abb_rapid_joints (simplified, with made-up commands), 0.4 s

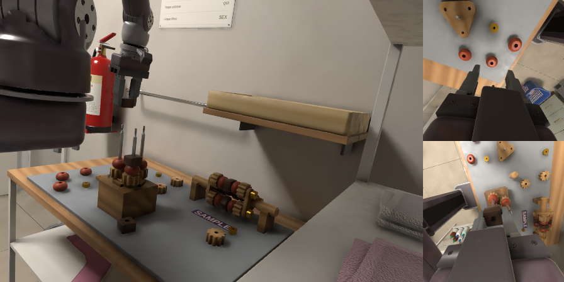R joints -36 16 22 99 10 39 -60, 371 65 331, 1 14 -99, 100 -3 1, 36. L joints 26 19 60 88 2 14 -104, 337 320 134, -1 -2 -100, -97 -23 1, 59. Torso joints 866. Base. Camera -109 -621 405, 78 59 -19, 62 -77 14
T_ROB_R: MoveAbsJ [-35.8,15.8,22.1,98.8,9.7,38.5,-59.9], v10, fine, tool0;
T_ROB_R: g_MoveTo 36.5;
T_ROB_L: MoveAbsJ [25.6,19.1,60.4,87.6,2.4,13.7,-104.5], v10, fine, tool0;
T_ROB_L: g_MoveTo 59.5;
Set_torso [866.1];
Set_base [0.0,0.0,0.0];

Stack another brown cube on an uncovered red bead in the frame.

T_ROB_R: MoveAbsJ [-37.0,17.0,23.0,98.5,10.6,37.1,-61.4], v40, fine, tool0;
T_ROB_R: g_MoveTo 32.6;
T_ROB_L: MoveAbsJ [28.4,29.2,61.9,80.2,-0.7,8.6,-103.1], v150, fine, tool0;
Set_base [-0.1,0.0,0.0];
